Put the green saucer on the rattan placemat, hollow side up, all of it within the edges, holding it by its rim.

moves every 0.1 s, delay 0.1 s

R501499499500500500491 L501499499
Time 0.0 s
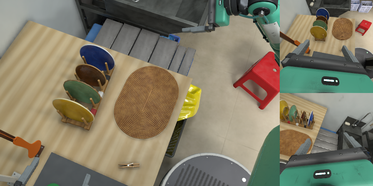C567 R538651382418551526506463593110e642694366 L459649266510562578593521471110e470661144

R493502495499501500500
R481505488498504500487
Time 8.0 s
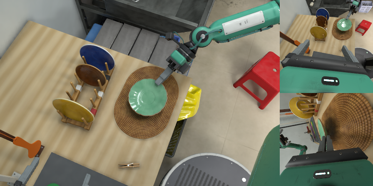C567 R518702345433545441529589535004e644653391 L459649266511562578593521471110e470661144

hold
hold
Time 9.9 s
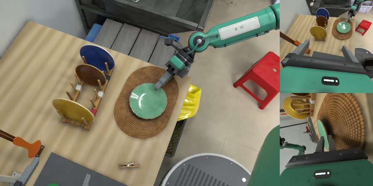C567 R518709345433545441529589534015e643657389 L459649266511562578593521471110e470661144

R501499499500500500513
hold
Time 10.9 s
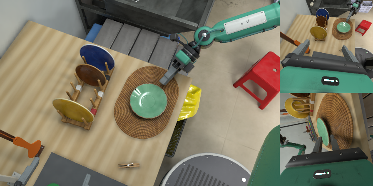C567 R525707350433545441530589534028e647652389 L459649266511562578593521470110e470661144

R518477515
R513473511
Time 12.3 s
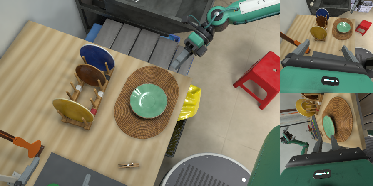C567 R533693357433545441529589534028e655632390 L459649266511562578593521471110e470661144

hold
hold
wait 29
done
